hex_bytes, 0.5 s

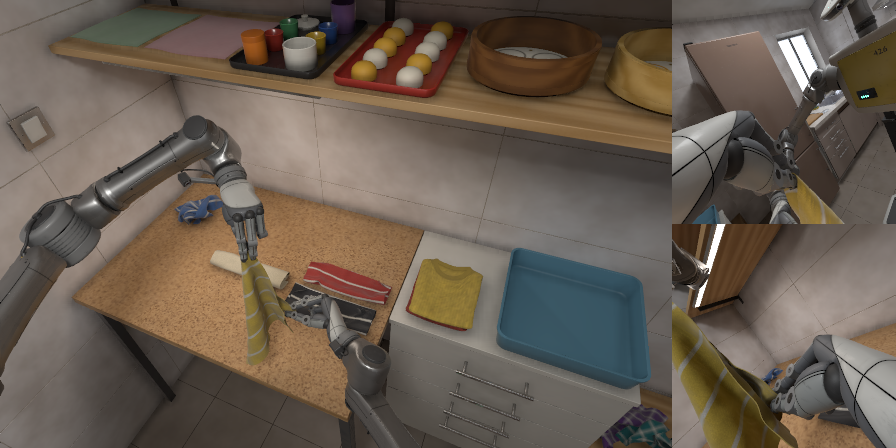R -148 812 554, -94 24 25, 21 -18 96, 0, tips 17 43 136, 26 54 136, 9 53 136, -11 46 60. L -209 605 552, 11 88 -47, -51 46 73, 0, tips 17 -43 136, 26 -51 135, 9 -53 136, -11 -47 60. Base. Camera 1806, -4 69 72, 100 5 0

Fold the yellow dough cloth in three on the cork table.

88476961F7CB4FB87CFFF80080080080080080080080080080080080086E9088697457AE809FFF800800800800800800800800800800800800800800800
